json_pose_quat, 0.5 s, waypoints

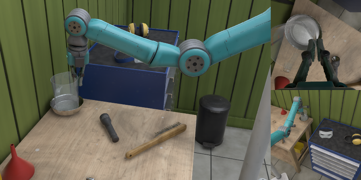R 892 529 118, 15 -2 -99, -43 -90 -5, 4. Camera 61 1047 626, 62 -61 -49, -69 -72 3
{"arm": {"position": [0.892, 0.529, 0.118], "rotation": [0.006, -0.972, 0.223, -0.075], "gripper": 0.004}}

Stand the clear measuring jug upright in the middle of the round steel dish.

{"arm": {"position": [0.891, 0.529, 0.114], "rotation": [0.008, -0.972, 0.223, -0.075], "gripper": 0.030}}
